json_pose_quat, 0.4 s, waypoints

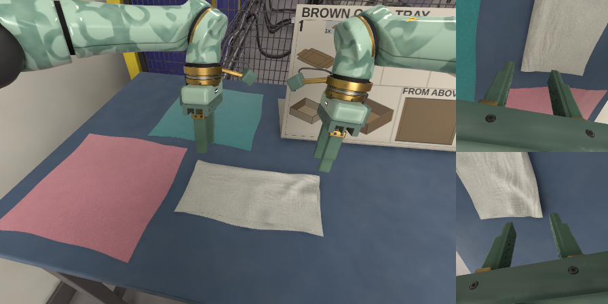R 593 -99 61, -30 5 -95, 95 1 -30, 44. L 592 138 62, -29 -5 -95, -96 1 29, 44. Base. Head 12 44. Camera 254 17 376, 70 15 -70, 21 -98 0
{"right": {"position": [0.593, -0.099, 0.061], "rotation": [0.123, -0.697, -0.701, 0.089], "gripper": 0.044}, "left": {"position": [0.592, 0.138, 0.062], "rotation": [0.123, 0.698, -0.699, -0.087], "gripper": 0.044}, "base": [0.000, 0.000, 0.000], "head": [0.211, 0.769]}

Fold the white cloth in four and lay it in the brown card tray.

{"right": {"position": [0.595, -0.099, 0.068], "rotation": [0.110, -0.698, -0.704, 0.076], "gripper": 0.059}, "left": {"position": [0.594, 0.138, 0.069], "rotation": [0.112, 0.700, -0.701, -0.076], "gripper": 0.060}}
